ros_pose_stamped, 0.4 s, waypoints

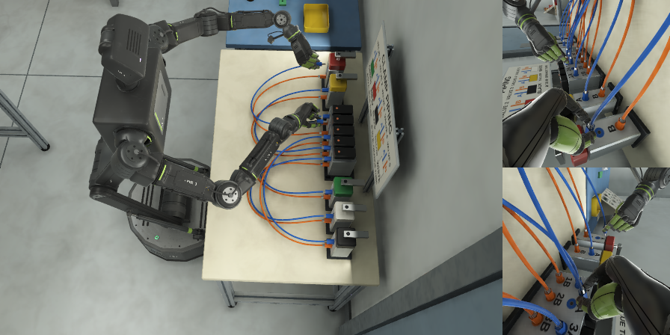R 635 87 129, 80 2 -60, -2 100 0, 1, tips 16 36 124, 16 60 125, 7 45 63, -10 44 55, -22 41 51. L 636 350 129, 79 0 -61, 1 100 0, 3, tips 14 -33 124, 17 -57 126, 7 -45 63, -10 -43 56, -22 -42 51. Base. Camera 441 -787 1607, -3 42 -91, 100 4 -1
right_pose: {position: {x: 0.6351, y: 0.0869, z: 0.1286}, orientation: {x: -0.009, y: 0.894, z: 0.007, w: 0.448}}
right_gripper: {position: 0.0012}
right_thumb: {thumb_x: 0.0161, thumb_y: 0.0364, thumb_z: 0.1242}
right_index: {index_x: 0.0158, index_y: 0.0603, index_z: 0.1250}
right_middle: {middle_x: 0.0067, middle_y: 0.0450, middle_z: 0.0626}
right_ring: {ring_x: -0.0098, ring_y: 0.0435, ring_z: 0.0554}
right_little: {little_x: -0.0216, little_y: 0.0414, little_z: 0.0508}
left_pose: {position: {x: 0.6360, y: 0.3495, z: 0.1287}, orientation: {x: 0.004, y: 0.897, z: 0.001, w: 0.442}}
left_gripper: {position: 0.0025}
left_thumb: {thumb_x: 0.0142, thumb_y: -0.0332, thumb_z: 0.1241}
left_index: {index_x: 0.0167, index_y: -0.0568, index_z: 0.1259}
left_middle: {middle_x: 0.0067, middle_y: -0.0447, middle_z: 0.0628}
left_ring: {ring_x: -0.0104, ring_y: -0.0434, ring_z: 0.0558}
left_little: {little_x: -0.0221, little_y: -0.0420, little_z: 0.0506}
base: {forward: 0.0000, left: 0.0000, turn_left: 0.000}

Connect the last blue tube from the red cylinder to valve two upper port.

right_pose: {position: {x: 0.6448, y: 0.0792, z: 0.1064}, orientation: {x: -0.055, y: 0.913, z: 0.029, w: 0.403}}
right_gripper: {position: 0.0005}
right_thumb: {thumb_x: 0.0156, thumb_y: 0.0480, thumb_z: 0.1207}
right_index: {index_x: 0.0174, index_y: 0.0493, index_z: 0.1215}
right_middle: {middle_x: 0.0066, middle_y: 0.0445, middle_z: 0.0629}
right_ring: {ring_x: -0.0099, ring_y: 0.0438, ring_z: 0.0550}
right_little: {little_x: -0.0208, little_y: 0.0407, little_z: 0.0515}
left_pose: {position: {x: 0.6447, y: 0.3458, z: 0.1073}, orientation: {x: 0.015, y: 0.918, z: -0.002, w: 0.397}}
left_gripper: {position: 0.0000}
left_thumb: {thumb_x: 0.0167, thumb_y: -0.0457, thumb_z: 0.1203}
left_index: {index_x: 0.0182, index_y: -0.0440, index_z: 0.1211}
left_middle: {middle_x: 0.0067, middle_y: -0.0448, middle_z: 0.0632}
left_ring: {ring_x: -0.0102, ring_y: -0.0429, ring_z: 0.0558}
left_little: {little_x: -0.0215, little_y: -0.0421, little_z: 0.0511}
base: {forward: -0.0002, left: 0.0000, turn_left: 0.000}
